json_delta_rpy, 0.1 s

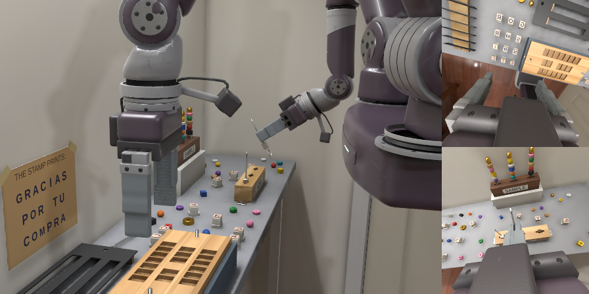R 326 -439 153, 81 -5 -59, -6 -100 -1, 2. L 385 281 206, 0 0 -100, 0 -100 0, 94. Base. Camera 204 842 424, 17 -96 -23, -98 -18 2

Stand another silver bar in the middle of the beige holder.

{"right": {"position": {"x": -1.7, "y": -1.5, "z": -8.8}, "rotation": {"roll": 0.0, "pitch": -0.6, "yaw": -0.2}, "grip": 0.00}}
